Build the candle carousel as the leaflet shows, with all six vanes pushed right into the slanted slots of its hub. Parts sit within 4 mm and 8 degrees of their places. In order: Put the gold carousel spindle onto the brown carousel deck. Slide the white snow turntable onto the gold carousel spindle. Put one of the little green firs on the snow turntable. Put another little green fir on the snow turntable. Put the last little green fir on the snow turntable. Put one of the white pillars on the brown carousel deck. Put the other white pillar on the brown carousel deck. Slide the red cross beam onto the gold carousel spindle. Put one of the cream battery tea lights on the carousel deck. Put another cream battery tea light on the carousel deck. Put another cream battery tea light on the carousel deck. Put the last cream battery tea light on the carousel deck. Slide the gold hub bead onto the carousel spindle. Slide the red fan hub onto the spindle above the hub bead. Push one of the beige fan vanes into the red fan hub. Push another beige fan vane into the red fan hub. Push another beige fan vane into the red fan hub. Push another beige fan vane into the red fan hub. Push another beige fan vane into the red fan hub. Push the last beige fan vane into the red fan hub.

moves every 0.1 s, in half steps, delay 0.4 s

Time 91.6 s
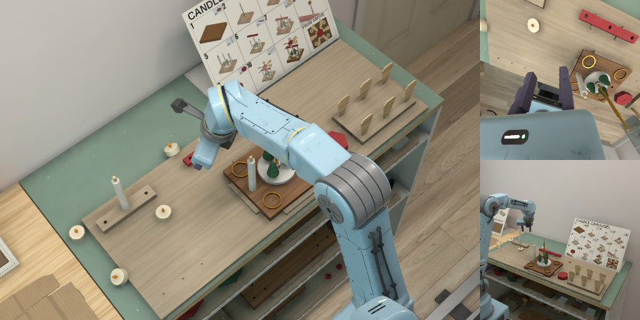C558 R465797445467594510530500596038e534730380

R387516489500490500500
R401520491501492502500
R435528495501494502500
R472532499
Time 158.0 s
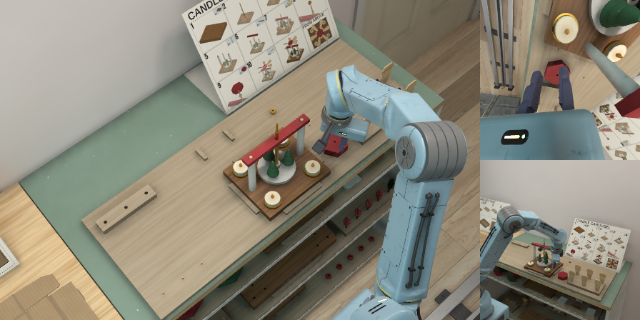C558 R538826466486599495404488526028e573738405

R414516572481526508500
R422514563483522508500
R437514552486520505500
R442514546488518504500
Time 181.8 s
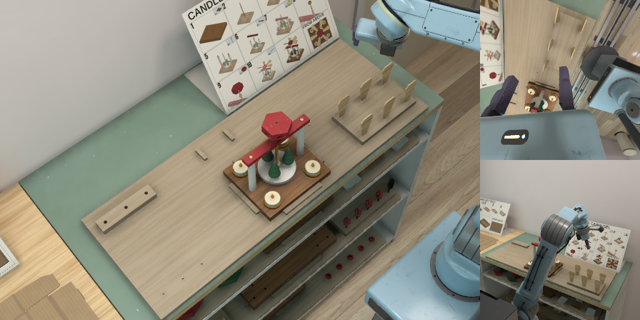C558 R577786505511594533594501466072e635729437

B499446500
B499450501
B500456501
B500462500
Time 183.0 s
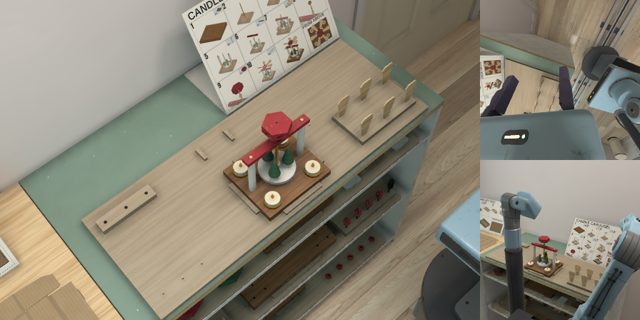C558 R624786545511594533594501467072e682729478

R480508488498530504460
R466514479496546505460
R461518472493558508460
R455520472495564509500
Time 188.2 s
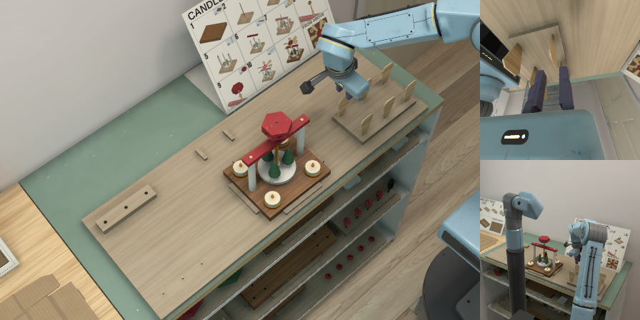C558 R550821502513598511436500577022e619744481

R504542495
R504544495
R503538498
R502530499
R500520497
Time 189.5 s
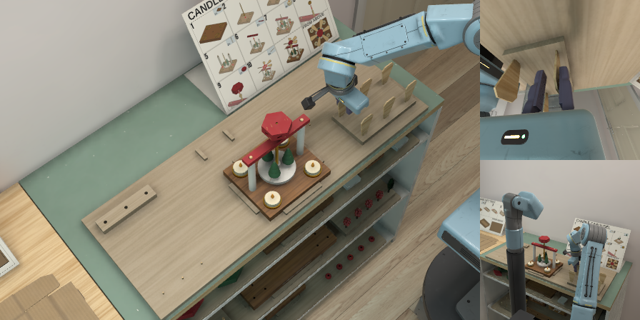C558 R552834501513598511436500577022e617747483

hold
hold
hold
R498488501
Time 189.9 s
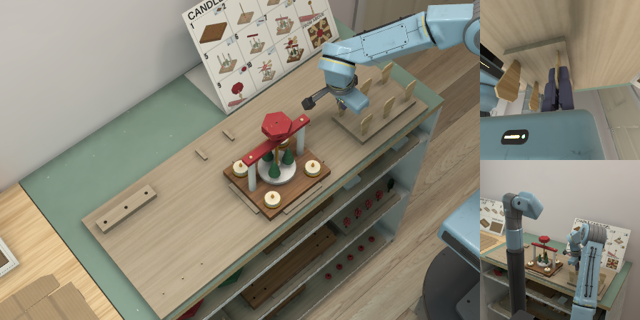C558 R552834501514598511436501577002e617747483

R498474501
R498456501500502503500
R497446500494504505500
R497448492475512510500
R493452485457522516500
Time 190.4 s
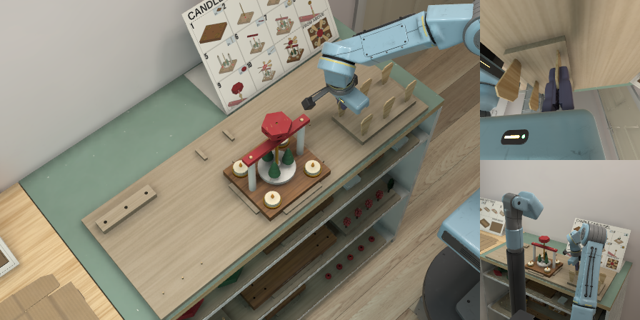C558 R552834501514598510436501577002e617746482

R491454485446528519500
R491454482442530520500
R489454483442528520500e537506550
R486454483443528521500e538508549
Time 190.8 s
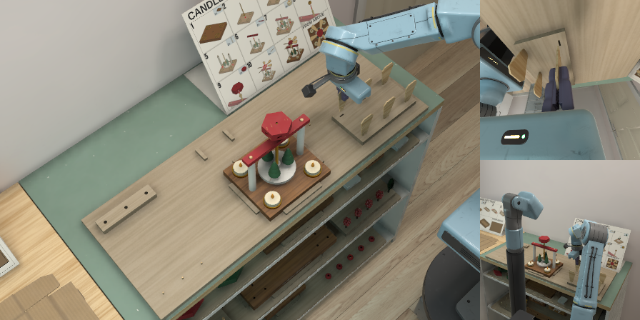C558 R551824500511599506438502578002e621744482

R482456481442530523500
R479460476442530523500
R476466473443530521500
R473470472443530521500
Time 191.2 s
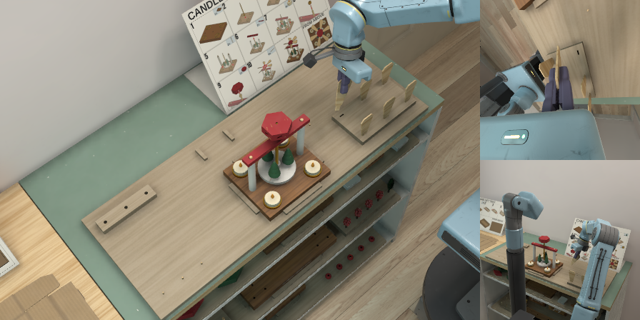C558 R549813496492592462455531584002e628744491

R468474469440530521500
R467478467440528521500
R464480467442530523500
R465482469448528521500e510530543
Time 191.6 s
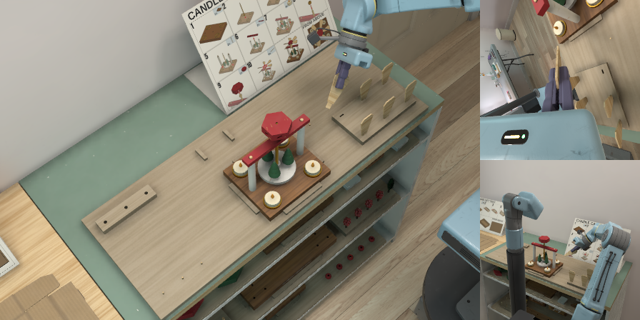C558 R545804491467566433466558574002e635745499

R468490472463520514500e499528534
R472498477481510508500e488520517
R482502484492504503500
hold
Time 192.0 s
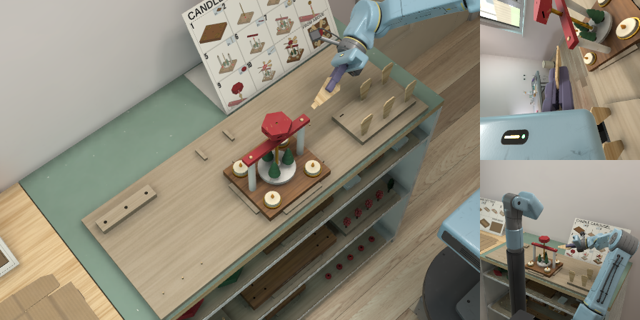C558 R537798484443527422469580551002e638749507

hold
hold
hold
R490500490
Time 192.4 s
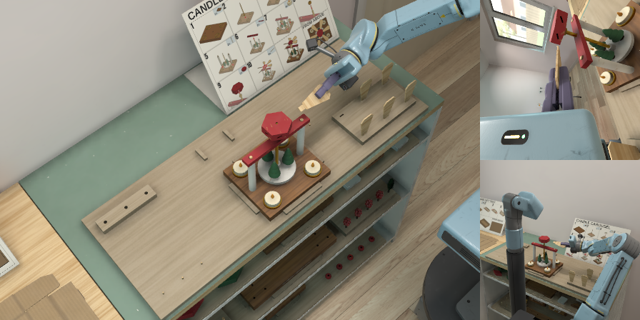C558 R531797479434509425467586539002e637754511

R477500480
R470502475499500498500
R473500478
R483500488
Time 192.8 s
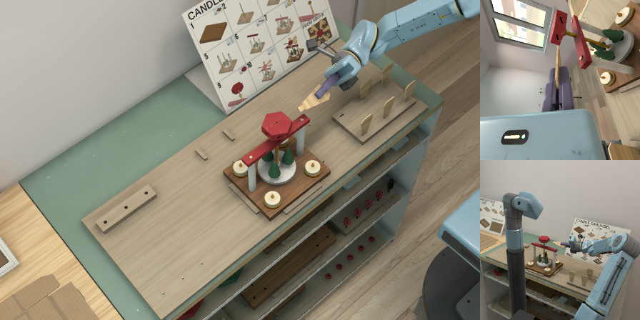C558 R531797479434509425467586539002e637754511

R495500496
hold
hold
hold
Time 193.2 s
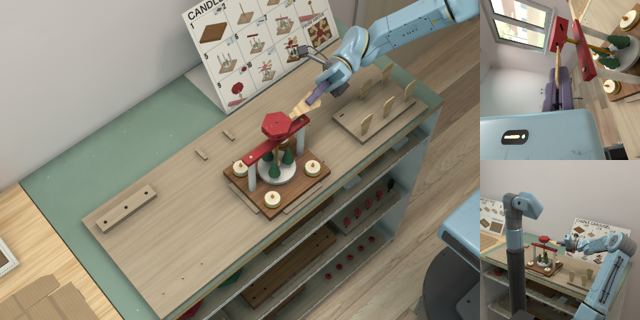C558 R525797474434509425468587538002e632755510

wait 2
R500498497499500498500
R499494496
R499496496500502497500
R498498497
R495500496
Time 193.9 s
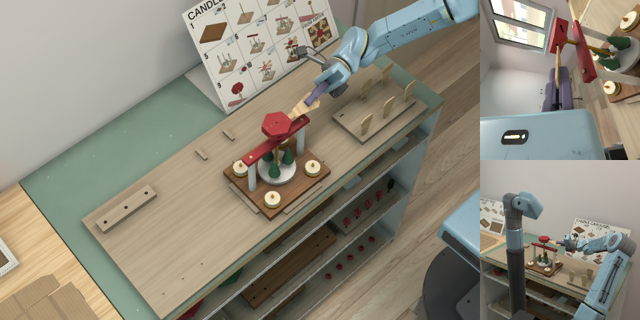C558 R525797474434509425468587538002e631755510

R495500496
R495500496
R495500496
R494500495
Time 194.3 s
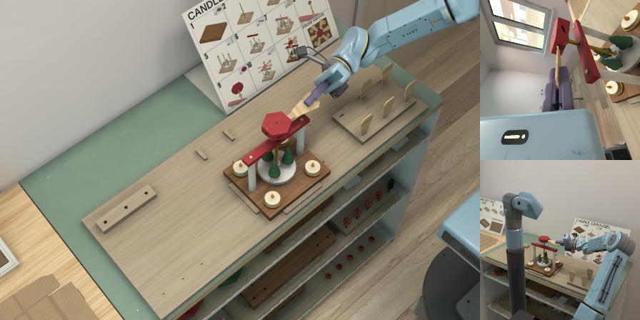C558 R525796473434510426470587538002e631754508

R494500495
hold
hold
hold
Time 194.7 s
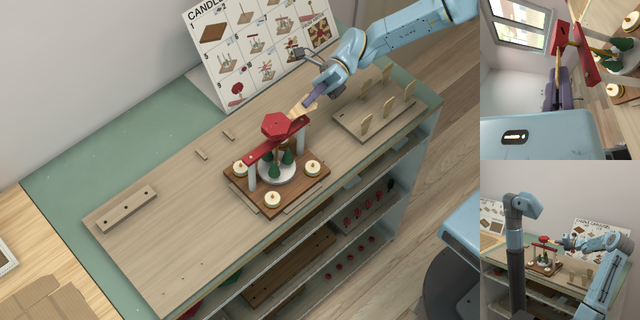C558 R524796472434510426470587538002e630754508

hold
hold
R498500497
R494500495
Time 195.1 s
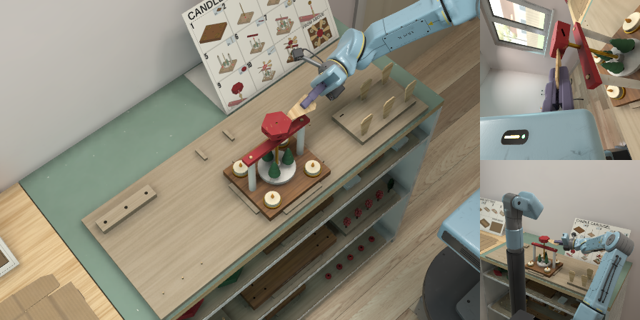C558 R523796472434510426470587538002e630754508

R494500495
R495500496
R495500496
R495500496
R499502498
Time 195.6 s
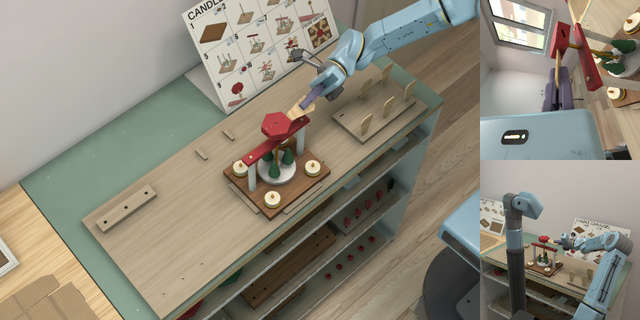C558 R522796471434510426470587538002e629755507

R501502502500502503500
R504500499500508503500
R506498495501516502500e522488498
R509496488501524502500e528484501
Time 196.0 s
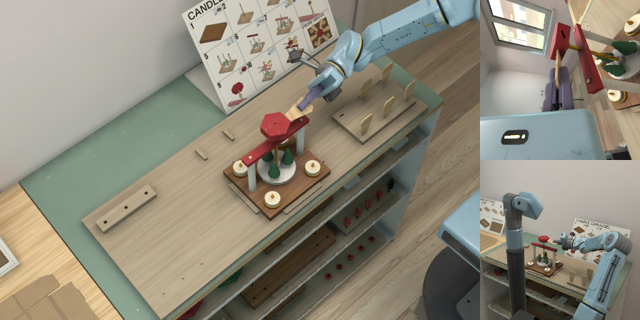C558 R521796470434510426470587538002e628755507

R509498485498530501500
R509500483500532500500e521464468
R510500480500532500500e510452439
R507500479500534500500e503446419
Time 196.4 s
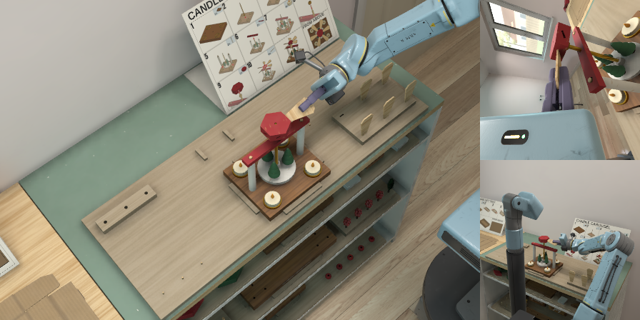C558 R522796469427509432472586541002e630754507

R504498482500534500500e497450411
R503498488500528500500e495462422
R503498490498520501500e497476447
R502498496498510501500
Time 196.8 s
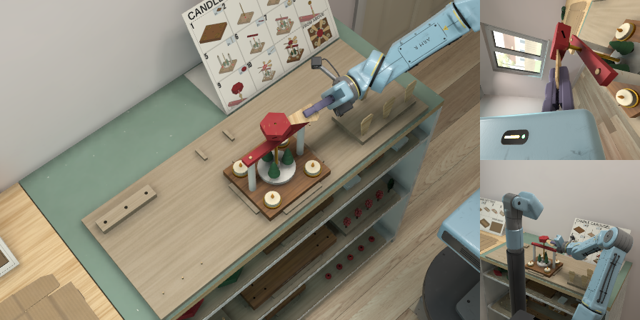C558 R524797465413509451482587547002e635746501

hold
hold
R499498498
hold
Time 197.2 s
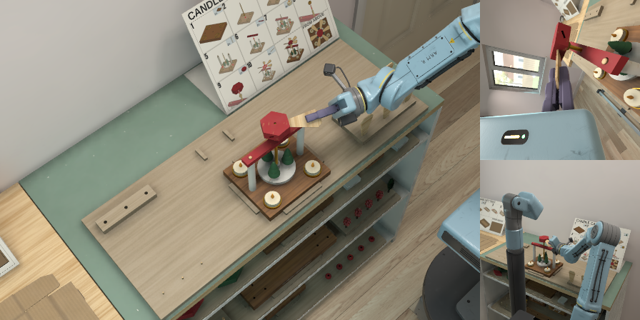C558 R525797463406509467491587549002e634738485

hold
R500500500500500500519
hold
hold
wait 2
